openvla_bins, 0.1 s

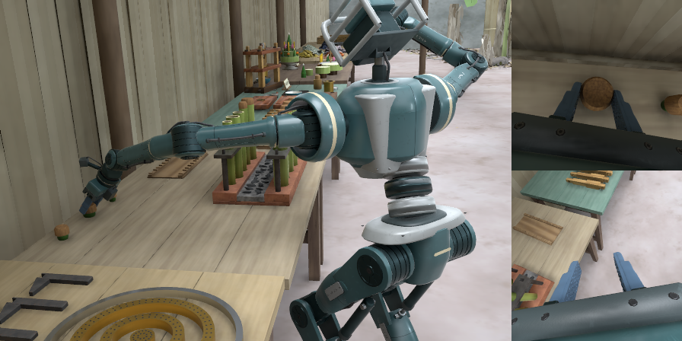R 452 -434 2025, -18 45 87, 93 -21 29, 50. L -520 112 1666, -56 69 46, 36 -30 88, 46. Base. Camera 1350, -5 -95 -30

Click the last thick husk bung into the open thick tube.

128 128 128 128 128 128 117 128 121 126 128 128 128 84 128 128 128
